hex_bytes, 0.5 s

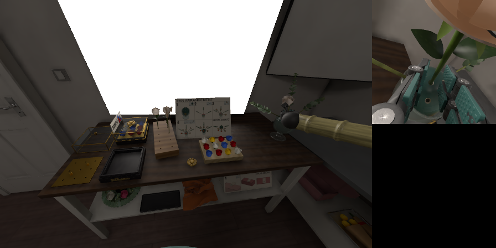R 663 393 716, 55 26 79, 82 -32 -47, 26. Base. Camera 1395, 0 55 83, 100 0 0

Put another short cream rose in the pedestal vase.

7EC7F3658800800800C48800800800
